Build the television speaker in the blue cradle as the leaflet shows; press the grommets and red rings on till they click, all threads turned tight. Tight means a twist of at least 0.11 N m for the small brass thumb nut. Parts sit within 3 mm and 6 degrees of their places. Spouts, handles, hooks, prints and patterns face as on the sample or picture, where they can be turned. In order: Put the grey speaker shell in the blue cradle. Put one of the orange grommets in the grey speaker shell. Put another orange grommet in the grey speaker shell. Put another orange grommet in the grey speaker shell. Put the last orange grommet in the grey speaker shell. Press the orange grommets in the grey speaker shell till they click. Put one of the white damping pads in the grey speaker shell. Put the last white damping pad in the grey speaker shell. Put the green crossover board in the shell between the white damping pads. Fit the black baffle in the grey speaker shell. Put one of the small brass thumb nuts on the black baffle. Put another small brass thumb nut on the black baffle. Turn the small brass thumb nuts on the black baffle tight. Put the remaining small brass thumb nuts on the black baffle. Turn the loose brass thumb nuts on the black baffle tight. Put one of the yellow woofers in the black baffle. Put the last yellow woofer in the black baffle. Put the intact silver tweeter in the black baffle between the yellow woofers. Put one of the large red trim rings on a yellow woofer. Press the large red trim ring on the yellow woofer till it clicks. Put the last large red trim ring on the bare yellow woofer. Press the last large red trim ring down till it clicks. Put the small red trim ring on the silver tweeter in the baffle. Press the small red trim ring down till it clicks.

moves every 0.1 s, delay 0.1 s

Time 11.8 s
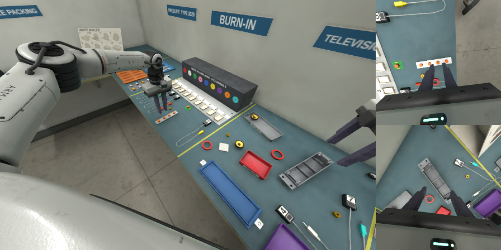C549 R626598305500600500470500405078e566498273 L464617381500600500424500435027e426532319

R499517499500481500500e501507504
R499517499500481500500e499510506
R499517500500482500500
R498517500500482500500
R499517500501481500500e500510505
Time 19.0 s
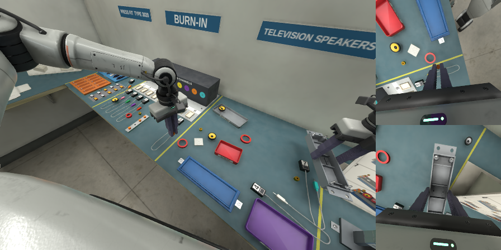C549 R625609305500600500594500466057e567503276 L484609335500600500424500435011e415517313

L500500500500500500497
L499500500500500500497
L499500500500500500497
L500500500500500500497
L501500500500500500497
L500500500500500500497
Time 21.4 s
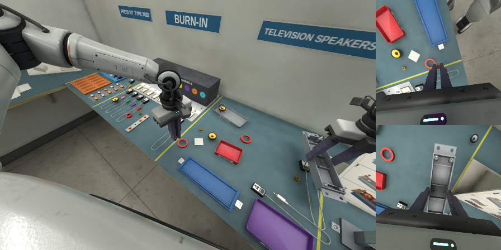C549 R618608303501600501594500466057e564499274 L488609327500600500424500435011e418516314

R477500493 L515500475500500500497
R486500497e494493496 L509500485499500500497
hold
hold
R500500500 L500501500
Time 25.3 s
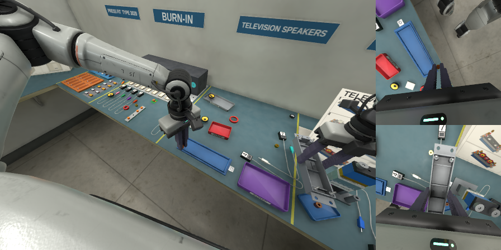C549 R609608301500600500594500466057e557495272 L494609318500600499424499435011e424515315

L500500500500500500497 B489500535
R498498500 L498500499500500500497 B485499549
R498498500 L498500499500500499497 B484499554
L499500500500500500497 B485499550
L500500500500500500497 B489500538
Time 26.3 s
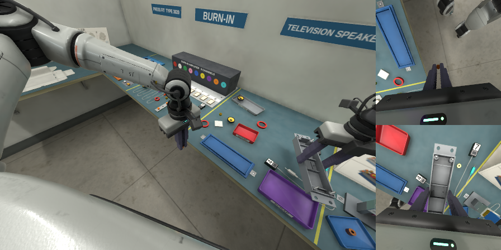C549 R609608301500600500594500466057e557495272 L494609319500600499424499435011e424515315

hold
hold
hold
B502500507
B507500522
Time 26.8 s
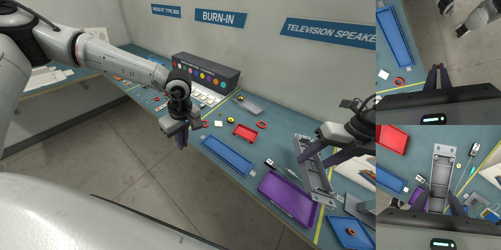C549 R609608301499600500594500466057e557495272 L494609319500600499424499435011e424515316

B512500540
R499500502 L499501501 B515501552
B516501555
R499499500 L499500500500500500497 B514501549
L500499500500500500497 B510500535
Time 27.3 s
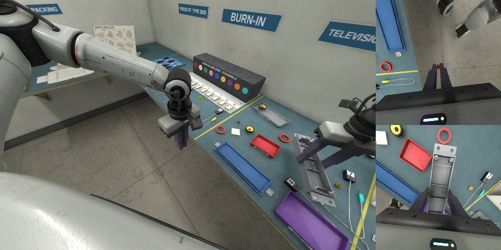C549 R609608301500600499594500466057e558495270 L494609319500600499424500435011e426515316

B504500516
R501499498 L501499499
hold
hold
R500500501
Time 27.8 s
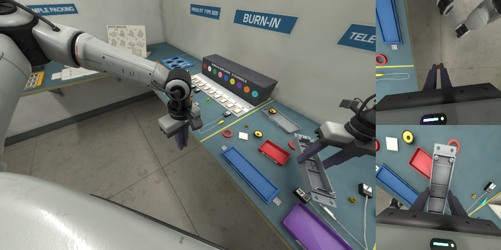C549 R609608301499600500594500466057e557495272 L494609319500600499424500435011e424515316

hold
hold
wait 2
L500500500500500500497 B502500496
L500500500500500500497 B507500482
B515500465
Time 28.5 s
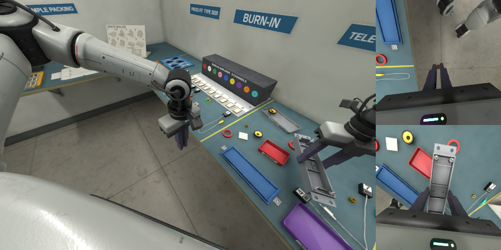C549 R609608301500600500594500466057e557495272 L494609319500600499424500435011e424515316

R502501500 B520499452
L502501501 B522499449
B519499456
L500499499 B512500472
hold
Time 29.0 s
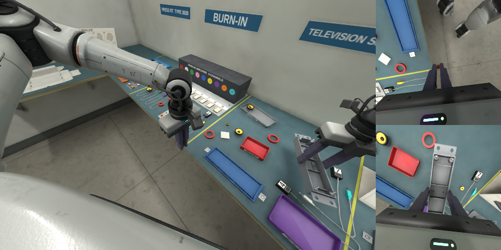C549 R609609301499600500594501466057e557495272 L494609319500600499424499435011e424515315

R498498500 L498499499
L498500500500500499497
L500500500500500500497
L500500500500500500497
L500500500500500500497
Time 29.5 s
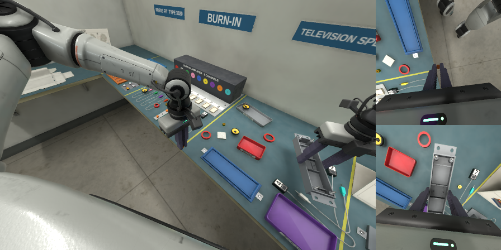C549 R609608301500600500594500466057e557495272 L494609319500600499424499435011e424516315

hold
L500500500500500500497
L500500500500500500497
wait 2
L500500500500500500497
L500500500500500500497
L500500500500500500497
L500500500500500500497
L500500500500500500497
L500500500500500500497
L500500500500500500497
L500500500500500500497
L500500500500500500497
L500500500500500500497 B500500497
L500500500500500500497 B502500486
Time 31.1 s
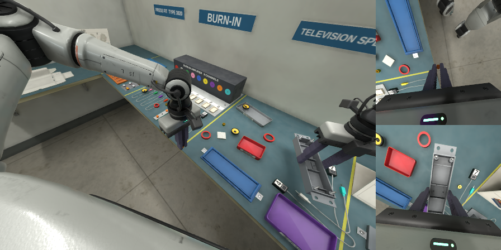C549 R609608301500600500594500466057e557495272 L494609319500600499424499435011e424516316

B505500469
R501500499 L501500500 B508500452
B510499441
R501500499 L501500500 B511499438
L501500500 B510500441
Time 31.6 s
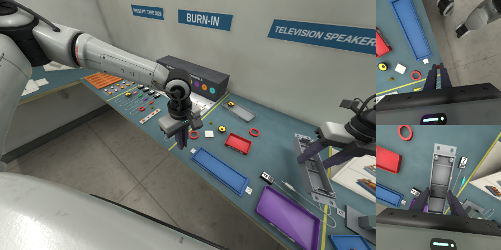C549 R609608301500600500594500466057e558495272 L494609319500600499424499435011e424516315

B508500449
B506500462
B503500480
R499499501 L499500500
L498500500500500499497
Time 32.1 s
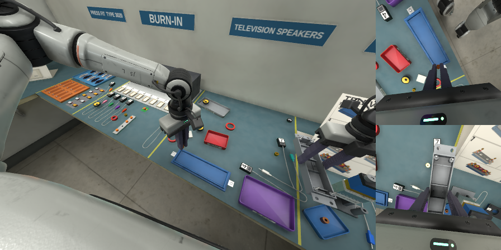C549 R609609300499600500594501466057e557495272 L494609319500600499424499435011e424516316

R499499501 L499500500500500499497
L500500500500500500500
L500500500500500501497
L500500500500500500497
L500500500500500500497
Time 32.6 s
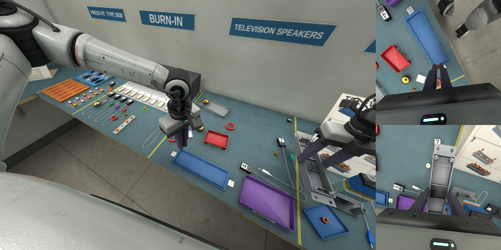C549 R609608301500600500594500466057e557495272 L494609319500600499424499435011e424516316

L500500500500500500497
L500500500500500500497
hold
L500500500500500500497
L500500500500500500497
L500500500500500500497
L500500500500500500497
L500499500500500500497
L500499500500500500497
L500500500
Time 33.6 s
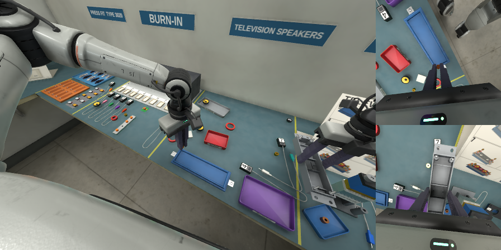C549 R609608301500600500594500466057e557495272 L494609319500600499424499435011e424516316

hold
L499500500500500500497
L500500500500500500497
B495500504
L500500500500500500497 B484500516
L499499499500500500497 B469499531
R498497499 L498499498501500500497 B455498543
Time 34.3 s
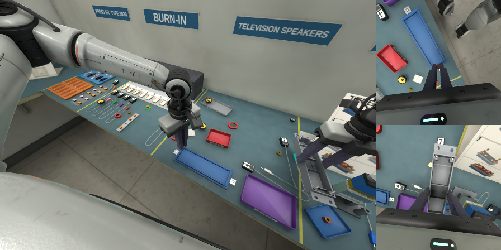C549 R609609301499600499594501466057e558495272 L494609318500600499424499435011e425516317

L499499498501500499497 B447498550
L499499499500500499497 B445498553
L500499500500500500500 B448497551
L500500500 B456498543
L501500500500500501497 B468499531
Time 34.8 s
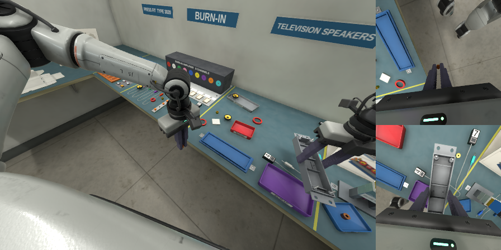C549 R609608301500600500594500466057e559495274 L494609319501600499424500435011e426516319

B484500516
R501501501 L502501502 B502500508
B519500515
B533500530
L499502501 B545501544
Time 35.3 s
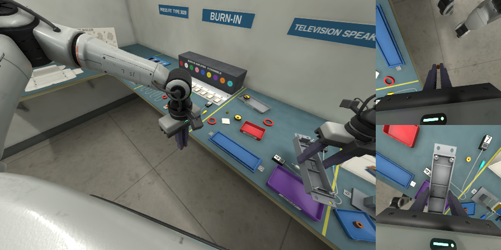C548 R609608301499600500594501466057e557495270 L494609319500600500424499435011e424516315

R499500502 L498501501 B552503552
B554503554
B551503550
B543502542
B530501530
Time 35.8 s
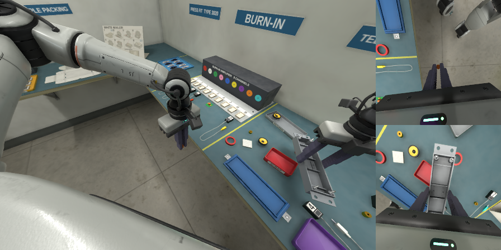C549 R609608301499600499594500466057e557495269 L494609319500600499424499435011e424516314

B514500515
R500498497 L501499498
hold
hold
R500501501
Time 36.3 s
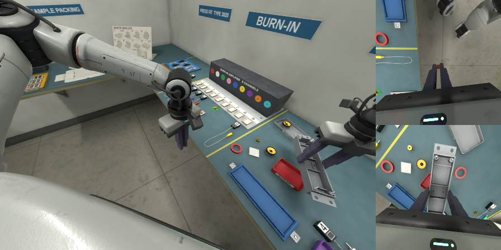C549 R609608301500600500594500466057e557495273 L494609319500600499424499435011e424516316

hold
hold
hold
B503500493
B509500479
R501500500 B517499461
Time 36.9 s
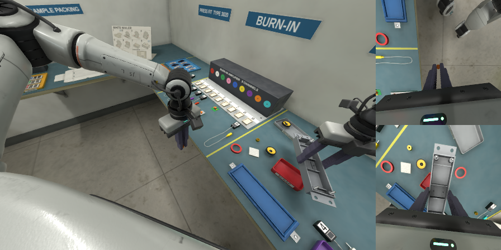C549 R609608301500600500594500466057e558495272 L494609319500600499424500435011e424516316

L502501501 B523499447
R502501500 B526499441
B526499442
B522499449
B516499462
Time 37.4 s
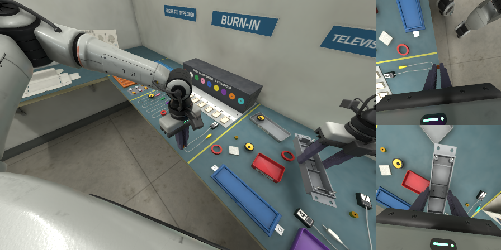C549 R610609301499600500594501466057e558495272 L494609319500600499424499435011e424516316

R499499499 B508499480
L499499499
R498498500 L498499499
hold
hold
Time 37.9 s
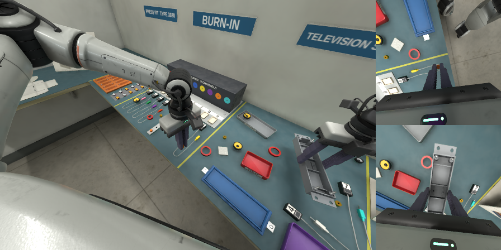C549 R609608301499600500594500466057e558495272 L494609319500600499424499435011e424516316

L500500500500500500497
L500500500500500500497
hold
L500500500500500500497
L500500500500500500497
L500500500500500500497
L500500500500500500497
L500500500500500500497
L500500500500500500497
L500500500500500500497
L500500500500500500497
L500500500500500500497
L500500500500500500497
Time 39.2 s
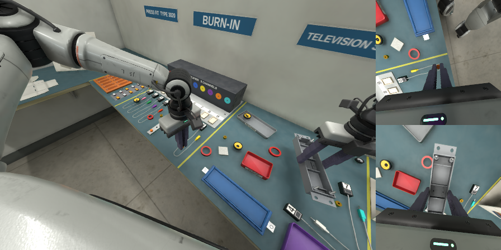C549 R609608301500600500594500466057e557495272 L494609319500600499424499435011e424516316

L500500500500500500497
L500500500500500500497
L500500500500500500497
L500500500500500500497 B497500495
L500500500500500500497 B488500482
L500499499500500500497 B476501465
R501498497 L501498498500500500497 B466502450
R501498497 B459502440
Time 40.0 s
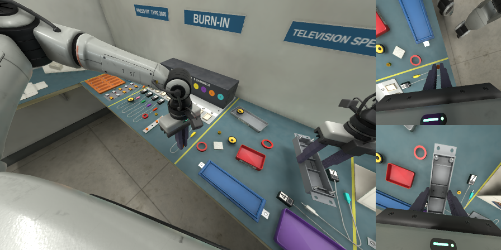C549 R609609301499600499594500467057e557495275 L494609319500600499424499435011e422516316

B457502435
B458502437
L500501500501500500497 B463502445
L500501500501500500497 B471502457
R499500501 L499500501500500499497 B483501473
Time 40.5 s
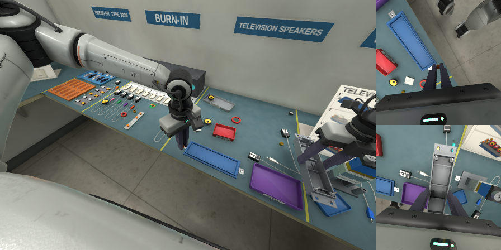C548 R610608301499600500594501466057e557495275 L494609319500600500424499435011e423516317

B494500489
R499501503 L499501502
hold
hold
L500500499500500501497
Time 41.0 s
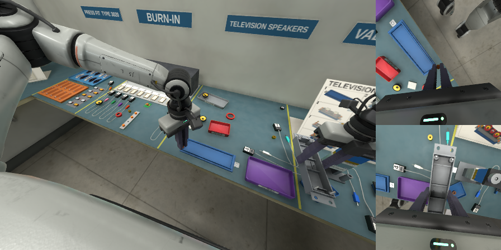C549 R609609301500600499594500466057e557495272 L494609319500600499424500435011e423516315

L500500500500500501497
L500500500500500500497
hold
hold
R500499500
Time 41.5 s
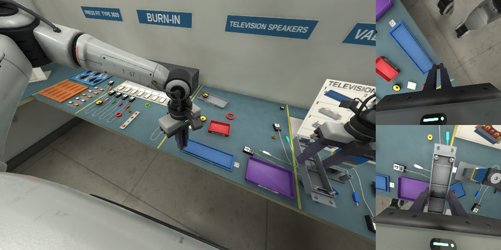C549 R609608301500600500594500466057e557495272 L494609319500600499424499436011e424516316

B500500502
L500500500500500500497 B500500511
R500500500 L500500500500500500497 B500500526
R499500501 L499500500500500500497 B500500542
L498500500500500500497 B500500555
R498499501 L498500500500500500497 B500500563
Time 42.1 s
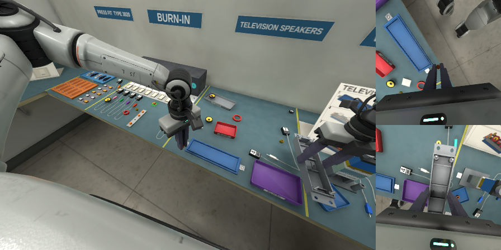C549 R609609301499600500594501466057e557495272 L494609319500600499424499435011e424516316

L499500500500500500497 B500500566
L500500500500500500497 B499500564
L500500500500500500497 B499500556
L500500499500500500497 B500500543
R501500499 L501500500 B500500528
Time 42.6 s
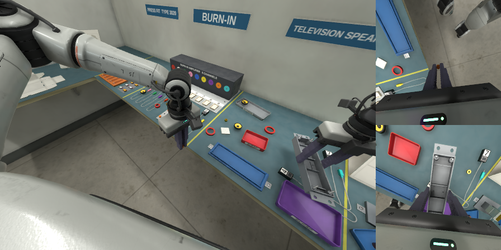C549 R609608301500600499594500466057e557496272 L494609319500600499424500435011e424516315

B500500512
R502499499 L502500499
R501499499 L501500499
hold
hold
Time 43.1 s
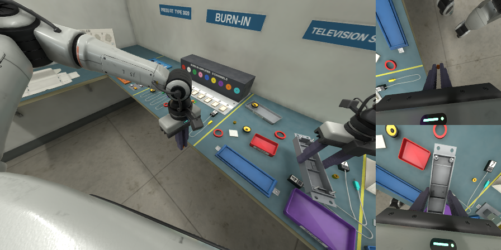C549 R609608301499600500594500466057e557495272 L494609319500600499424499436011e424516316

hold
hold
B501500499
B508500489
B520500472
R502501500 B532499455
